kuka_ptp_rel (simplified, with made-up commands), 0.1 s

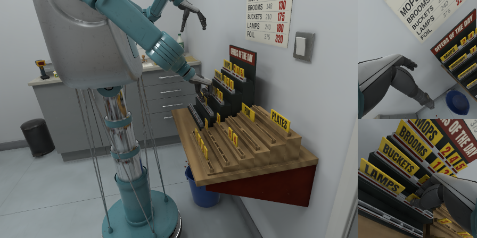R joints 44 16 -93 88 1 -76 97, 415 -35 99, 8 0 -100, 99 -11 8, 0, tips 15 37 125, 17 56 126, 6 44 66. L joints 48 46 -38 129 43 -101 53, 432 221 398, 0 0 -100, -100 0 0, 96, tips 15 12 123, 21 -106 124, 4 -106 125. Torso joints 542. Base. Camera 164 -1015 479, 11 90 -42, 98 -16 -9

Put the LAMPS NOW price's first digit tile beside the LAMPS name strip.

R: PTP_REL {A1 0.09, A2 0.05, A3 0.11, A4 0.38, A5 0.11, A6 -0.32, A7 -0.13}
R: GRIP(4.2)
R: SET_thumb({thumb_x 0.0, thumb_y -2.6, thumb_z 0.0})
R: SET_index({index_x -0.9, index_y 2.7, index_z 0.0})
R: SET_middle({middle_x 0.0, middle_y 0.0, middle_z 2.1})
